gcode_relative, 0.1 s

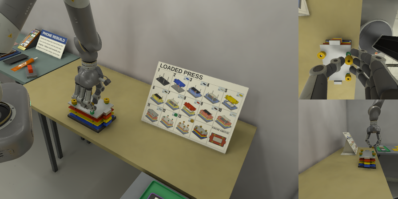R 389 233 149, -3 0 -100, -85 -52 2, 23, tips 0 -22 176, 30 14 177, 0 24 179, -30 15 177. Base. Camera 231 -630 794, 37 72 -58, 91 -41 7

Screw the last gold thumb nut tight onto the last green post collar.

G91 G1 X-0.2 Y-0.4 Z-7.3 A0.0 B0.0 C0.0 S7.7
